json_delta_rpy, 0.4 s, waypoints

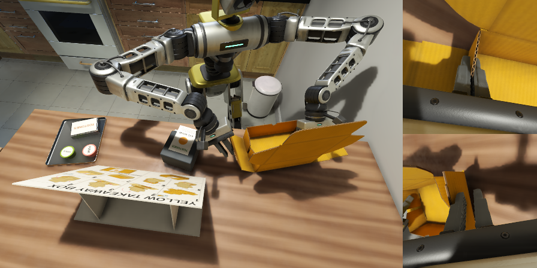R 487 -144 112, 42 44 -79, -8 -85 -52, 13. L 536 189 47, 65 -8 -76, -11 -99 0, 2. Base. Camera 725 -310 660, -51 15 -85, 27 96 1

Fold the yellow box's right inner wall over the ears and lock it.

{"right": {"position": {"x": 0.9, "y": 59.3, "z": 11.4}, "rotation": {"roll": -5.6, "pitch": 0.7, "yaw": 0.5}, "grip": 0.56}, "left": {"position": {"x": 0.8, "y": 1.0, "z": -7.4}, "rotation": {"roll": -0.2, "pitch": -1.7, "yaw": 0.4}, "grip": 0.00}, "base": {"forward": 0.0, "left": 0.1, "turn_left": 0.0}}
